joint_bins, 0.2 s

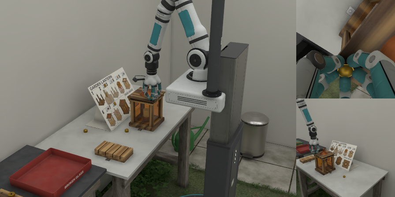R joints 11 19 143 0 18 97, 372 -59 222, 0 0 -100, -30 -95 0, 18, tips 0 -16 146, 17 -6 146, 10 14 147, -11 14 146, -17 -6 146. Torso joints 839. Base. Camera -486 1676 1073, 41 -81 -41, -89 -45 -1

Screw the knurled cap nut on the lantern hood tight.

128 128 128 128 128 209 5 128 128 128 128 128 128 128 128 128 128 128 128 128 128 128 128 128 128 128
